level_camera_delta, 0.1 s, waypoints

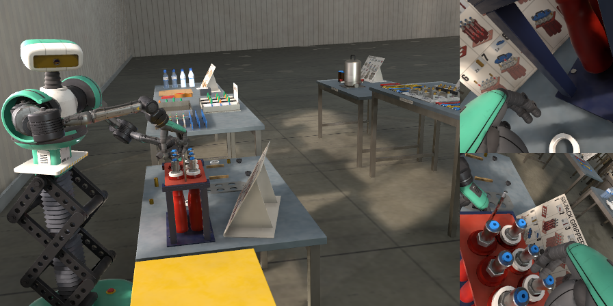R -230 465 1646, 0 100 0, 70 0 71, 59, tips 15 10 124, 24 83 125, 6 83 125, -10 41 66, -21 39 60. L -220 720 1954, 0 100 -1, -93 0 37, 68, tips 15 -5 124, 24 -88 126, 6 -88 125, -10 -40 66, -21 -39 59. Base. Camera 799, -2 28 96, 100 5 0

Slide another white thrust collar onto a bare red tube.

R500500500500500500501t499500500i500500500m500500500r500500499l501500499 L498559500500500500501t500500500i500500500m500500500r500499499l500500499 B500500500
